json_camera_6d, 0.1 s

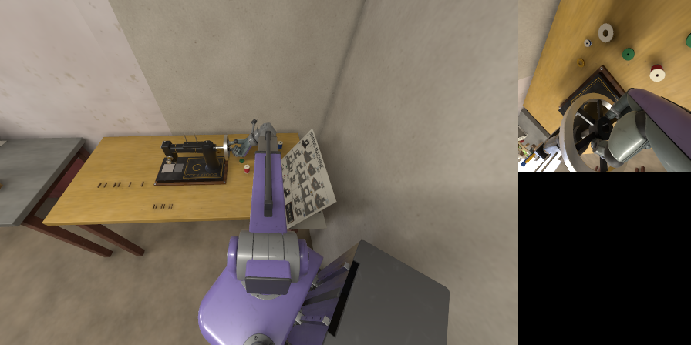R -163 -127 960, -99 11 -9, -3 50 87, 10, tips 16 26 122, 15 70 123, 7 33 70, -8 29 64, -17 32 56. Base. Head -55 52. Camera 1670, 0 -61 -79
{"arm": {"position": [-0.163, -0.127, 0.960], "rotation": [-0.141, -0.860, 0.490, -0.028, 0.498, 0.867], "gripper": 0.010, "thumb": [0.016, 0.026, 0.122], "index": [0.015, 0.070, 0.123], "middle": [0.007, 0.033, 0.070], "ring": [-0.008, 0.029, 0.064], "little": [-0.017, 0.032, 0.056]}, "base": [0.000, 0.000, 0.000], "head": [-0.958, 0.908]}

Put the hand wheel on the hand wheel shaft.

{"arm": {"position": [-0.165, -0.129, 0.958], "rotation": [-0.140, -0.861, 0.489, -0.029, 0.497, 0.867], "gripper": 0.000, "thumb": [0.021, 0.063, 0.104], "index": [0.023, 0.026, 0.105], "middle": [0.007, 0.033, 0.070], "ring": [-0.008, 0.029, 0.062], "little": [-0.017, 0.032, 0.057]}, "base": [0.000, 0.000, 0.000], "head": [-0.958, 0.908]}
